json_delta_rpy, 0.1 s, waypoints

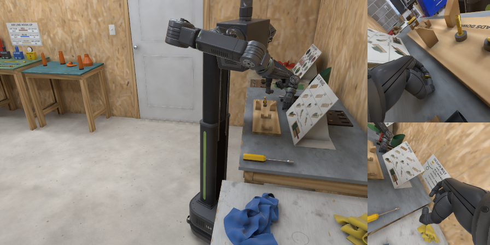R 381 -358 1253, 10 18 -98, 48 85 21, 19, tips 14 18 91, 14 61 92, 5 36 62, -8 34 55, -18 33 50. L 183 371 876, -13 -4 -99, -26 97 0, 0, tips 15 -33 89, 16 -42 91, 6 -36 55, -8 -34 50, -18 -33 45. Base. Camera 713 -1316 1595, -57 70 -43, 78 62 -3

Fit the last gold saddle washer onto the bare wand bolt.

{"right": {"position": {"x": -0.5, "y": 0.0, "z": 0.1}, "thumb": {"thumb_x": 0.1, "thumb_y": -0.8, "thumb_z": -0.1}, "index": {"index_x": -0.1, "index_y": 0.9, "index_z": -0.1}, "middle": {"middle_x": 0.0, "middle_y": 0.2, "middle_z": -0.6}, "ring": {"ring_x": -0.1, "ring_y": 0.2, "ring_z": -1.0}, "little": {"little_x": 0.3, "little_y": 0.1, "little_z": -0.4}}, "left": {"position": {"x": -0.9, "y": 0.1, "z": 8.2}, "rotation": {"roll": -0.2, "pitch": 0.1, "yaw": 0.9}, "thumb": {"thumb_x": 0.0, "thumb_y": -3.0, "thumb_z": -0.9}, "index": {"index_x": 0.7, "index_y": 3.7, "index_z": -1.9}, "middle": {"middle_x": 0.0, "middle_y": -1.0, "middle_z": -2.6}, "ring": {"ring_x": 0.0, "ring_y": -0.1, "ring_z": -1.5}, "little": {"little_x": 0.0, "little_y": -1.0, "little_z": -1.5}}, "base": {"forward": 0.1, "left": -0.2, "turn_left": 0.0}}
